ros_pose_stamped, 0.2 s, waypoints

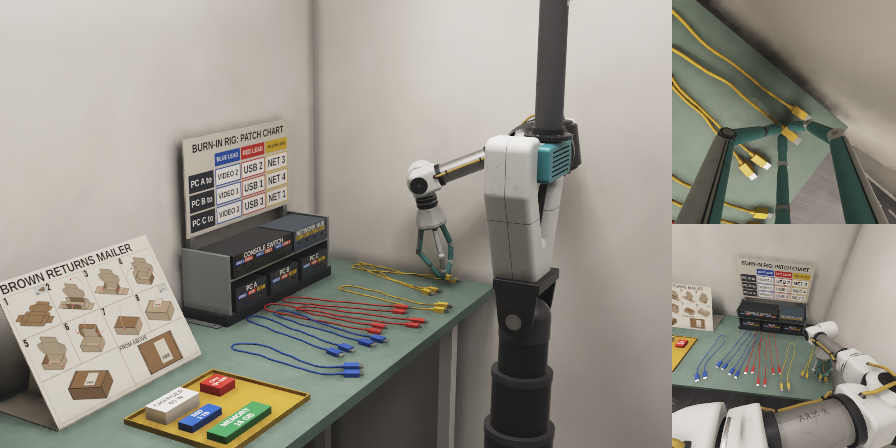R 436 -594 34, -18 -14 -97, -97 -11 20, 10, tips 0 -10 200, 12 6 203, -10 3 200. Base. Camera -510 1583 781, 50 -83 -25, -86 -51 0
pose: {position: {x: 0.4363, y: -0.5945, z: 0.0339}, orientation: {x: 0.745, y: -0.657, z: -0.023, w: 0.115}}
gripper: {position: 0.0099}
thumb: {thumb_x: 0.0000, thumb_y: -0.0101, thumb_z: 0.2001}
index: {index_x: 0.0124, index_y: 0.0058, index_z: 0.2027}
middle: {middle_x: -0.0099, middle_y: 0.0029, middle_z: 0.1999}
base: {forward: 0.0000, left: 0.0000, turn_left: 0.000}

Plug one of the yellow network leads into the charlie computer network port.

pose: {position: {x: 0.4514, y: -0.5834, z: 0.0779}, orientation: {x: 0.671, y: -0.732, z: -0.035, w: 0.112}}
gripper: {position: 0.0000}
thumb: {thumb_x: 0.0000, thumb_y: -0.0030, thumb_z: 0.1970}
index: {index_x: -0.0030, index_y: -0.0025, index_z: 0.1972}
middle: {middle_x: 0.0032, middle_y: 0.0049, middle_z: 0.1949}
base: {forward: 0.0001, left: -0.0001, turn_left: 0.000}
